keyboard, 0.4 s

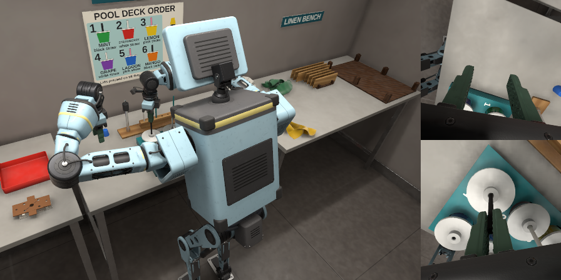R -211 899 1198, 0 100 0, 13 0 99, 7. L -384 821 956, 0 100 0, -63 0 78, 46. Base. Camera 1086, 5 64 76, 100 -9 0

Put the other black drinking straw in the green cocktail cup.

R> f42 s1 x7
